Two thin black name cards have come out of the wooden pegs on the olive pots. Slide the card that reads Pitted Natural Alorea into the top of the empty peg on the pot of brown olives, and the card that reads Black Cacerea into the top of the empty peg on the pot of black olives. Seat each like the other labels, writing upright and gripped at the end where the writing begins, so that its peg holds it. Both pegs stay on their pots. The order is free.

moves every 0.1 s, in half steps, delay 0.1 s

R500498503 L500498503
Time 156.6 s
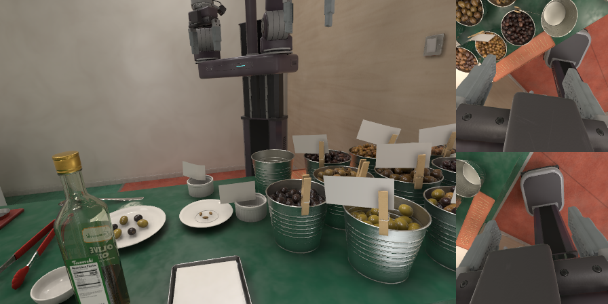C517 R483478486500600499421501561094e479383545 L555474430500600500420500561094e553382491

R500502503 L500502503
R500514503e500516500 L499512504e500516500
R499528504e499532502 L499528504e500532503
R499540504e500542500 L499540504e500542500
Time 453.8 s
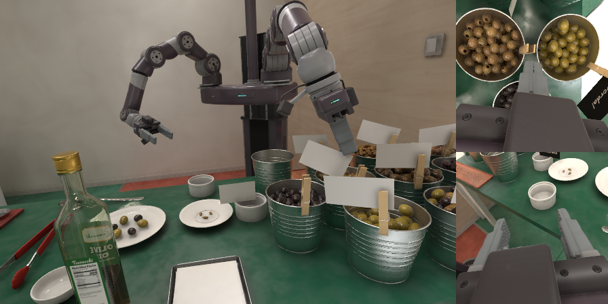C517 R434553485572534440436500423068e421475541 L562542374537592489486494401000e545467446

hold
hold
hold
hold
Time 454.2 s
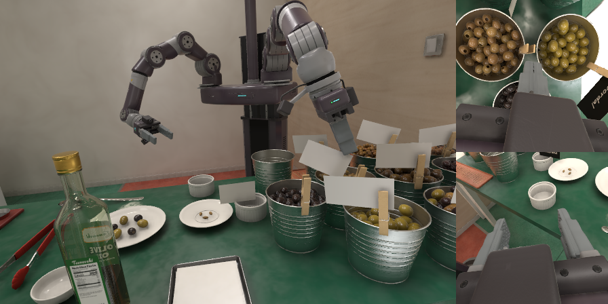C517 R434553485572534440436500423068e421475541 L562542374537592489486494401000e545467446

hold
hold
hold
hold
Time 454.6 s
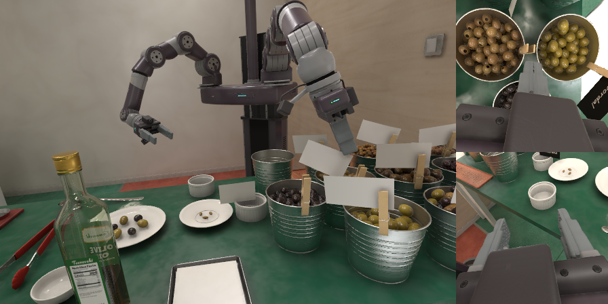C517 R434553485572534440436500423068e421475541 L562542374537592489486494401000e545467446

L488484514
L475470523
L467460532
L461460538
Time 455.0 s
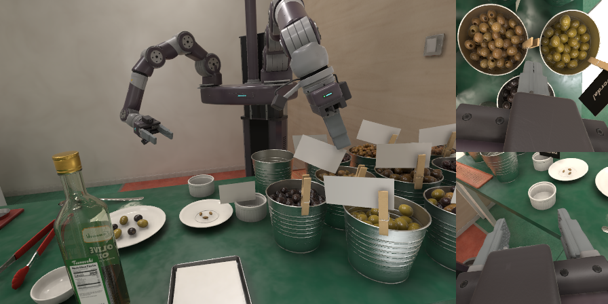C517 R434553485572534440436500423068e421475541 L558538377537592489486494401000e544462448

L452470551
L446480564
L441488576
L436492582
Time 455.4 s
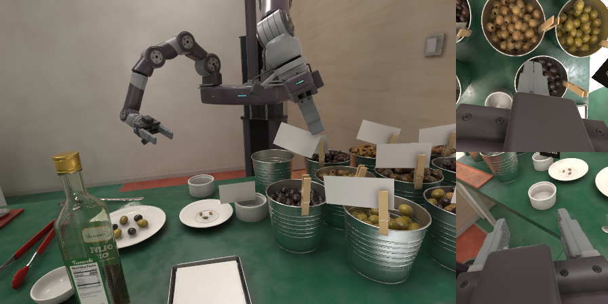C517 R434553485572534440436500423068e421475541 L547533388537592488486493401000e539449454

L435494584
L436498582501500498500
L437506583501500493500
L439514582501502490500
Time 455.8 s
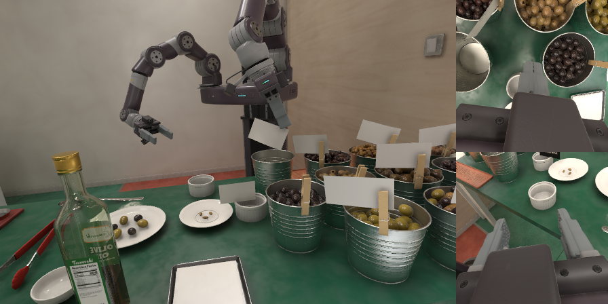C517 R434553485572534440436500423068e421475541 L533532405538592488485493401000e531439463

L443524580501502487500
L445532577500502484500
L445538577502504480500
L447540576500506479500
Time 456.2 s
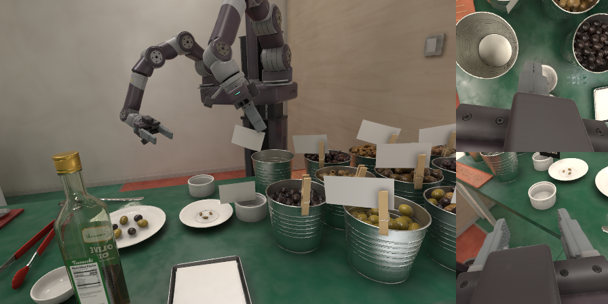C517 R434553485572534440436500423068e421475541 L520538422548587487483495402000e520438470

L449542573500506479500
L454542571500504479500
L463546560500504482500
L473550548499504486500
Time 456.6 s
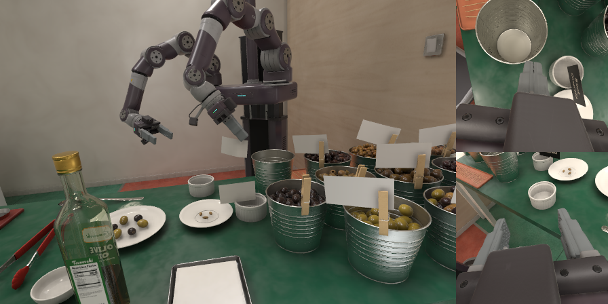C517 R433553485572534440436500423068e421475541 L509548437561578485478498402000e505446476

L487552533499502492500
L497554524501500496500
L505556515
L509558511
